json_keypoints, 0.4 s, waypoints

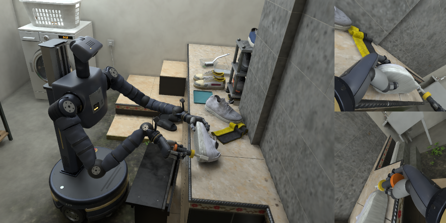R 674 -145 763, 92 30 -24, 27 -95 -16, 17, tips 17 32 124, 25 64 126, 6 63 125, -10 43 56, -22 42 51. L 713 102 742, 39 -92 -8, -92 -39 -4, 53, tips 15 -11 124, 21 -78 125, 4 -82 125, -12 -79 122, -27 -77 109. Base. Camera 827 -1069 1564, -22 82 -53, 95 30 6
{"right": {"points": [563.1, -181.7, 791.6, 669.0, -127.9, 766.2, 678.9, -162.8, 760.2], "thumb": [16.5, 31.6, 123.9], "index": [24.6, 64.2, 125.5], "middle": [6.0, 62.7, 124.9], "ring": [-10.0, 43.3, 55.9], "little": [-21.9, 42.0, 50.6]}, "left": {"points": [665.7, 211.6, 751.9, 679.5, 87.4, 740.9, 746.7, 116.1, 743.4], "thumb": [15.1, -11.5, 124.5], "index": [21.0, -77.6, 125.5], "middle": [4.1, -81.6, 124.6], "ring": [-11.8, -78.7, 122.2], "little": [-27.5, -76.5, 109.4]}, "base": [0.0, 0.0, 0.000]}

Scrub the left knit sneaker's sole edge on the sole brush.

{"right": {"points": [578.4, -183.1, 787.9, 685.6, -134.6, 761.8, 691.4, -155.3, 756.4], "thumb": [17.5, 43.5, 120.5], "index": [22.2, 52.6, 122.0], "middle": [5.7, 54.8, 121.3], "ring": [-10.2, 42.8, 55.4], "little": [-21.5, 42.1, 50.6]}, "left": {"points": [665.8, 211.2, 750.4, 686.8, 90.0, 739.8, 740.2, 113.0, 741.7], "thumb": [15.1, -47.6, 116.3], "index": [19.9, -56.6, 121.1], "middle": [5.0, -71.0, 122.2], "ring": [-10.9, -73.2, 122.2], "little": [-27.4, -76.4, 109.4]}, "base": [-0.1, 0.0, 0.000]}
